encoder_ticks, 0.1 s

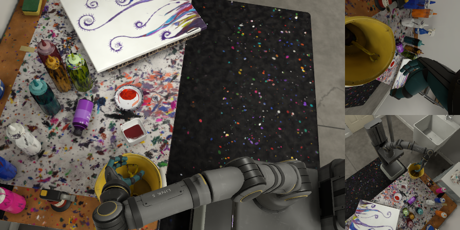R joints -16 41 15 47 -58 107 22, 517 50 285, -52 -61 -60, 85 -45 -28, 50, tips 12 8 104, 18 70 105, 4 70 105. Torso joints 494. Camera 433 257 1116, 0 -41 -91, -99 -13 6
1860,2519,2218,2587,1389,3261,2303,50,12,8,104,18,70,105,4,70,105,494

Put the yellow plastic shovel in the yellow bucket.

1852,2527,2211,2543,1380,3284,2271,50,12,7,104,18,71,105,4,70,105,494
